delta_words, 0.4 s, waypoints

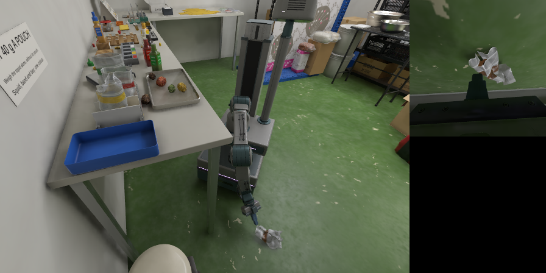R 314 1141 505, 33 74 -59, 88 -1 48, 0. Base. Camera 1236, 0 66 75, 100 0 0

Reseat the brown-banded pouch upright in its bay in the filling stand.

R left 10 down 51 away 7 tipnear 12 ccw 10 tipright 7 B500500500
